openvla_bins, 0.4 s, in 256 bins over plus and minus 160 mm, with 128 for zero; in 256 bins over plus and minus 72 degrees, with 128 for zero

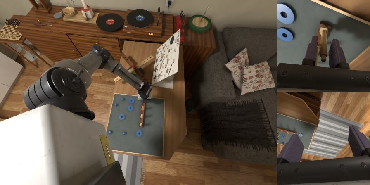R 455 270 315, 0 38 92, 41 84 -35, 94. L 39 51 857, 0 38 92, 100 -5 2, 26. Base. Head 66 68. Camera 907, 0 -38 -93

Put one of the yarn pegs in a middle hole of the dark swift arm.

128 128 128 128 128 128 255 128 131 135 128 128 128 71 128 128 128 128 128
